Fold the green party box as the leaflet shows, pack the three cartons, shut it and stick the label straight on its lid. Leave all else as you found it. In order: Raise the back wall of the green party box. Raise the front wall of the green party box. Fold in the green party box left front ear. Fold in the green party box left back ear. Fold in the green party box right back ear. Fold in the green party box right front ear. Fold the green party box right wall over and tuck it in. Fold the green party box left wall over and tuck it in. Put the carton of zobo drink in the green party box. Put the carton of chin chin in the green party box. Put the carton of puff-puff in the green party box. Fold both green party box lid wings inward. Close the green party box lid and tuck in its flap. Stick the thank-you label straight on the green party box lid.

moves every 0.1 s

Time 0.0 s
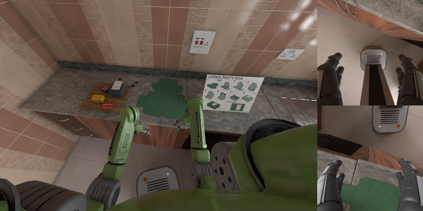C554 R547673330500600500402500480126t518426647i518574647m482574647r482426647e546629256 L466673315500600500598500520126t518574647i518426647m482426647r482574647e451625241 E488554

R500499499 L500499499
R500502499 L500502499
R500508499e500508500 L500508499e500508500
R500512499e500514500 L500513499e500514500
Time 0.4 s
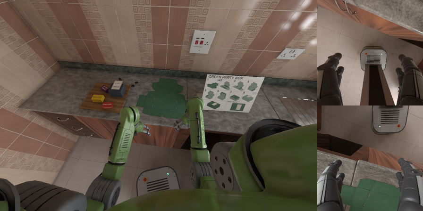C554 R548674330500600500402500480126t518426647i518574647m482574647r482426647e546629256 L466673315500600500598500520126t518574647i518426647m482426647r482574647e451625241 E488554

R500511499e500513500 L500511499e500513500
L500504499
hold
hold
hold
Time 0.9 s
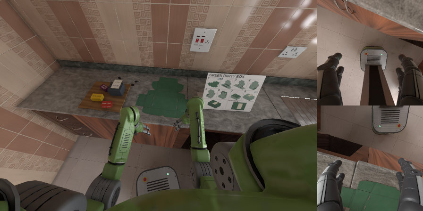C554 R548673330500600500402500480126t518426647i518574647m482574647r482426647e546630256 L466673315500600500598500520126t518574647i518426647m482426647r482574647e451626241 E488554

hold
L499500499
L496500501501500501500
L492501504502499504500
L487502507504499506500
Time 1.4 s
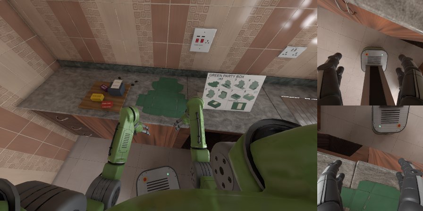C554 R548673330500600500402500480126t518426647i518574647m482574647r482426647e546630256 L464673316498600501598502521126t518574647i518426647m482426647r482574647e451626241 E488554

L481502510505499508500
L475502513507499510500e499501498
L471501516509499513500e499500498
L467500518510499515500e499500498
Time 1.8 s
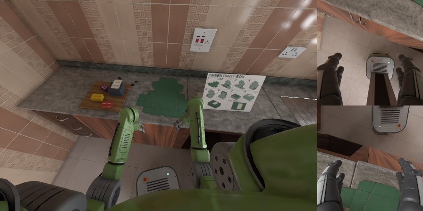C554 R548674330500600500402500480126t518426647i518574647m482574647r482426647e546630256 L454675322484598510596513523126t518574647i518426647m482426647r482574647e450627241 E488554

L463497521511499516500e499501498
L460494523513499518500e499501498
L458489526514500520500e499502497
L457485528516502522500e499502497
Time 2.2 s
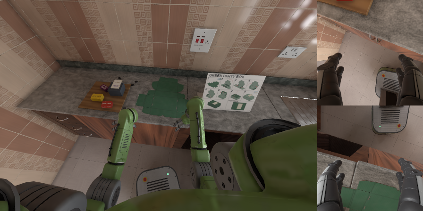C554 R548674330500600500402500480126t518426647i518574647m482574647r482426647e546630256 L438672332461589525591532527126t518574647i518426647m482426647r482574647e450627241 E488554

L458480529517503523500e499502497
L460475530518505524500e499502496
L465469532518507524500e499503496
L471466533518510524500e499503496
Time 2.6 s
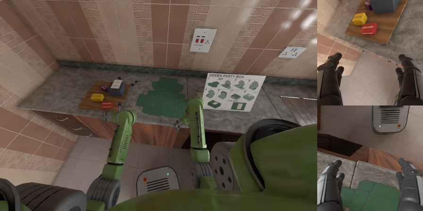C554 R548674330500600500402500480126t518426647i518574647m482574647r482426647e546630256 L421662346439564546579553532126t518574647i518426647m482426647r482574647e450628241 E488554

L479464533518512524500e499503496
L488463533518515524500e499502495
L499464532517518524500e499503495
L509467531514521523500e499503495
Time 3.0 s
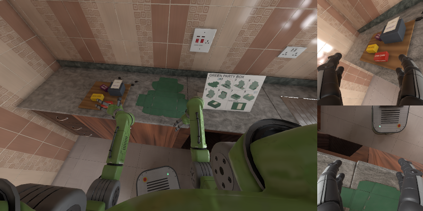C554 R548674330500600500402500480126t518426647i518574647m482574647r482426647e546630256 L415646361435529570565569532126t518574647i518426647m482426647r482574647e450628240 E488554

L520472529512524522500e499503495
L530478528509527522500e499503496
L539485525506529521500e499503497
L545490522504531521500e499502499
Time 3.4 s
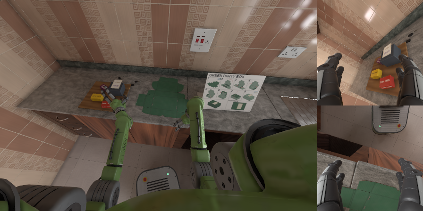C554 R548674330500600500402500480126t518426647i518574647m482574647r482426647e546630256 L426636373459503591551583521126t518574647i518426647m482426647r482574647e449629239 E488554

L550494518501532522500e499501501
L551498514498531523500
L551500510496531525500
L547501507495530528500e499500509
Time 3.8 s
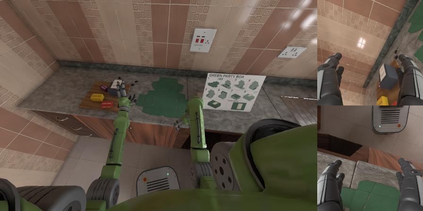C554 R548674330500600500402500480126t518426647i518574647m482574647r482426647e546630256 L448635380500498600527596502126t518574647i518426647m482426647r482574647e449629241 E488554

L541503504494528530500e498500512
L533507501493526532500
L525510498493524533500
L515515495492522533500e497495515
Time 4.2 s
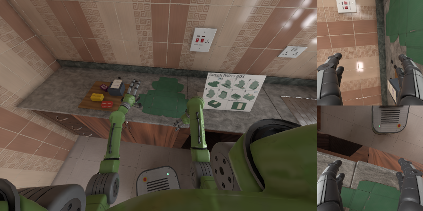C554 R548673330500600500402500480126t518426647i518574647m482574647r482426647e546629256 L463638381533514593481598491126t518574647i518426647m482426647r482574647e448627246 E488554

L505517492490520532500e496496515
L495519490489517532500e496496515
L487520488488515530500e496495515
L480520487487513529500e496494514
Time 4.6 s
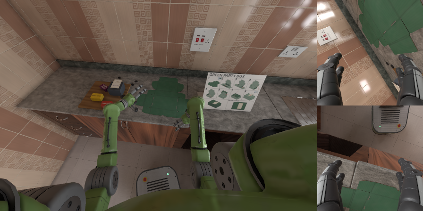C554 R548672330500600500402500480126t518426647i518574647m482574647r482426647e546629256 L463646377541544580439578489126t518574647i518426647m482426647r482574647e447625251 E488554

L474518485487510527500e496494513
L471515485487508525500e496495512
L469513484487507523500e496495511
L467510484488506521500e496495511
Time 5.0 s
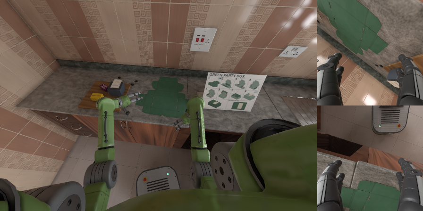C554 R548672330500600500402500480126t518426647i518574647m482574647r482426647e546629256 L451654371530570565414549487126t518574647i518426647m482426647r482574647e445623255 E488554

L468508483489505519500e497496509
Re500499501 L470505484489503517500e497497508
L473502486490502515500
L477501488492502512500
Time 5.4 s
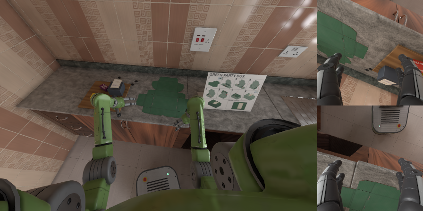C554 R548672330500600500402500480126t518426647i518574647m482574647r482426647e546629256 L438657364514584552404525486126t518574647i518426647m482426647r482574647e444622258 E488554

L481500489493501509500
L485499491495500507500
L490499494497500505500
L495500496498501503500
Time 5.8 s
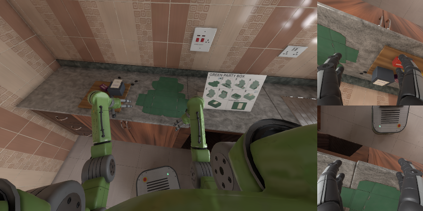C554 R548672330500600500402500480126t518426647i518574647m482574647r482426647e546629255 L431657361506589546402514486126t518574647i518426647m482426647r482574647e444621259 E488554

hold
hold
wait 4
L500499498
hold
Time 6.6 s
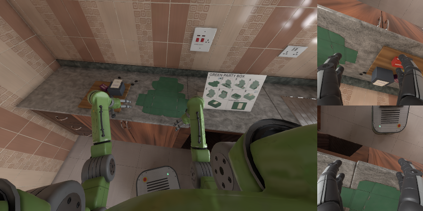C554 R548672330500600500402500480126t518426647i518574647m482574647r482426647e546629255 L430657361505589545402512486126t518574647i518426647m482426647r482574647e444620259 E488554

hold
hold
R486497518505500503500
R472494537509500505500
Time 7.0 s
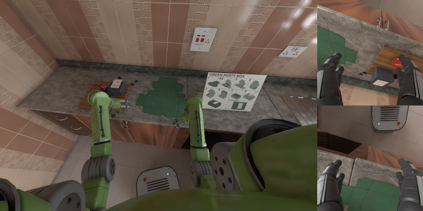C554 R544672335498600504402498480126t518426647i518574647m482574647r482426647e546629257 L430657361505589545402512486126t518574647i518426647m482426647r482574647e444620260 E488554

R465491548511500507500
R464490548511500507500
R463486547512499507500
R463484544513499507500
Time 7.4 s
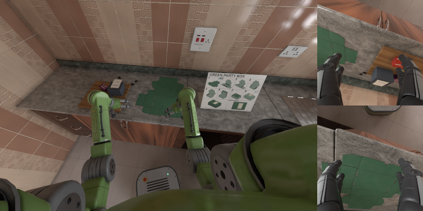C555 R529667354489598518403493479126t518426647i518574647m482574647r482426647e545630269 L430657360505589545402512486126t518574647i518426647m482426647r482574647e444620259 E488554

R463481542514499507500
R462479541514499507500
R462477540514498507500
R464477537513498506500
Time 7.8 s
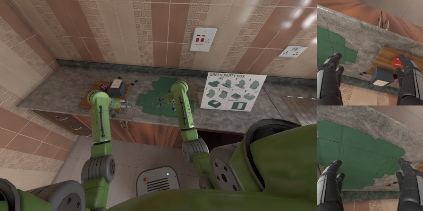C554 R514659372480592535404488475126t518426647i518574647m482574647r482426647e541629279 L430657360505589545402512486126t518574647i518426647m482426647r482574647e444620259 E488554

R477484524509499504500
R490492509
hold
L501498498
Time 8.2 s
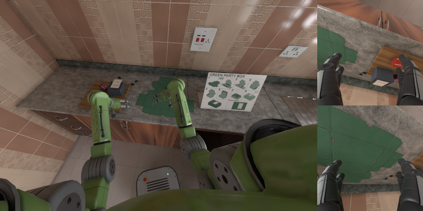C555 R509656376478589539404488474126t518426647i518574647m482574647r482426647e540629282 L430657360505589545402512486126t518574647i518426647m482426647r482574647e444620259 E488554

hold
hold
R501500499
hold
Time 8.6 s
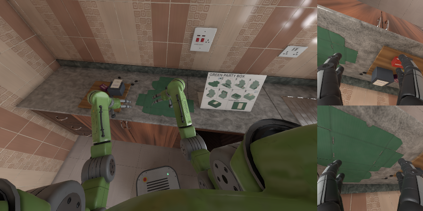C555 R510656376478589540404487474126t518426647i518574647m482574647r482426647e540629282 L430657360505589545402512486126t518574647i518426647m482426647r482574647e444620259 E488554

R501499498
hold
hold
hold
B502502496
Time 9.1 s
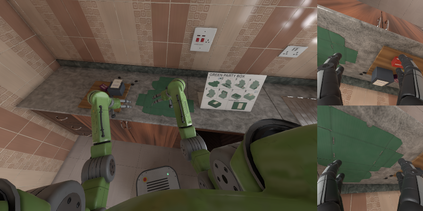C555 R510656376478589540404487474126t518426647i518574647m482574647r482426647e540629281 L430657360505589545402512486126t518574647i518426647m482426647r482574647e444620259 E488554

B508508484
B516517466
B525525449
B531530437
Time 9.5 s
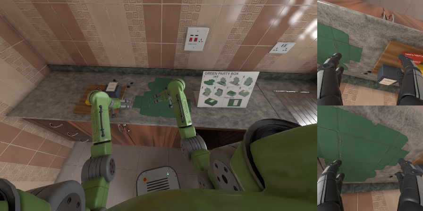C554 R509656377477589540404487474126t518426647i518574647m482574647r482426647e538629283 L430656361505589546402512486126t518574647i518426647m482426647r482574647e442620261 E488554

B534532432
B534532432
B531530437
B525525448
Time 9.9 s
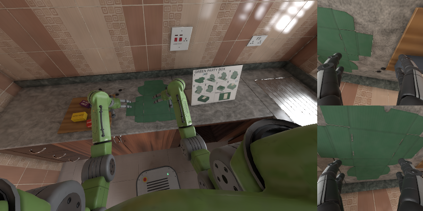C555 R510656376478589540404488474126t518426647i518574647m482574647r482426647e541629281 L431657360505589545402513486126t518574647i518426647m482426647r482574647e445620259 E488554

R504498497 B517517463
B509508481
hold
hold
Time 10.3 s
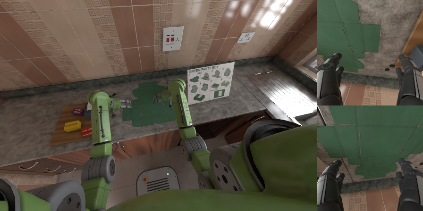C555 R510656375478589540404488474126t518426647i518574647m482574647r482426647e541629280 L431657359505589545402513486126t518574647i518426647m482426647r482574647e445620257 E488554

hold
hold
hold
hold
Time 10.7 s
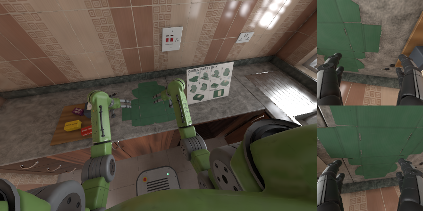C554 R509656376477589540404487474126t518426647i518574647m482574647r482426647e539629282 L430657361505589545402512486126t518574647i518426647m482426647r482574647e443620259 E488554

hold
L501499498
hold
hold
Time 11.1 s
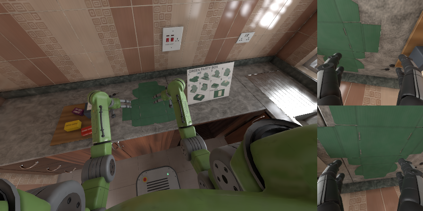C555 R510656376478589540404487474126t518426647i518574647m482574647r482426647e540629281 L431657360505589545402512486126t518574647i518426647m482426647r482574647e444620259 E488554

E506500
E527502
E556504
E581506
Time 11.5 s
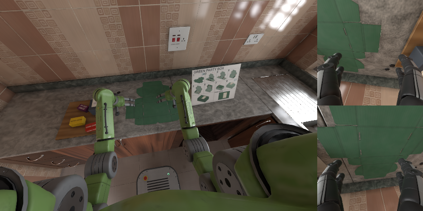C555 R521656375481589541402487482126t518426647i518574647m482574647r482426647e544629278 L441657366509589545401512494126t518574647i518426647m482426647r482574647e446620264 E493555

E587506
E569505
hold
hold
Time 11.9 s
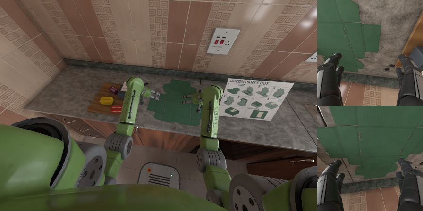C556 R563656362494589545402487512126t518426647i518574647m482574647r482426647e555628263 L484656378522589540404512525126t518574647i518426647m482426647r482574647e458620279 E511556

hold
hold
hold
hold
R501501501 L502501501i500501500m500501500r500499500
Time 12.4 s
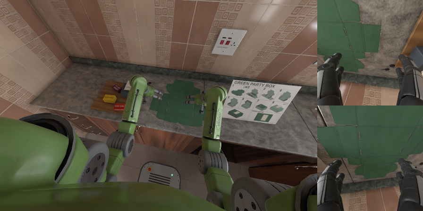C556 R566656361495589545402487514126t518426647i518574647m482574647r482426647e556628262 L487656378523589539404512527126t518574647i518426647m482426647r482574647e459620280 E512556

R510512514 L513511514t500494500i500506500m500506500r500494500
R520523528500501500500 L524523528t500488500i500512500m500512500r500488500
R526530537 L532529537500501500500t500488500i500512500m500512500r500488500
R527532540 L534530538t500491500i500510500m500510500r500490500
